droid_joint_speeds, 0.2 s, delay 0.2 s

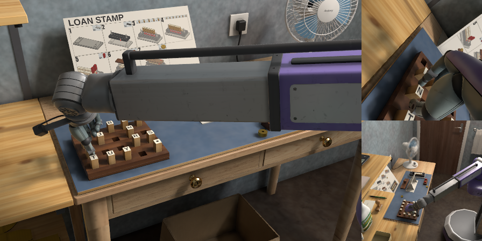R joints -51 81 243 -38 -67 54, 616 528 58, 1 -24 -97, 100 6 0, 11, tips 15 26 122, 15 68 123, 7 36 87, -8 31 78, -19 32 71. Torso joints 635. Base. Camera -160 612 566, 80 -33 -50, -38 -93 1

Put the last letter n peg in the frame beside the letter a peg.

[0.00, 0.00, 0.000, 0.00, 0.00, 0.00, 0.96, 0.000, 0.022, 0.000, 0.000, -0.020, 0.000, 0.000, 0.000, 0.000, 0.000, 0.000, 0.000, 0.000, 0.000, 0.000, 0.000, 0.000, 0.000, 0.00]
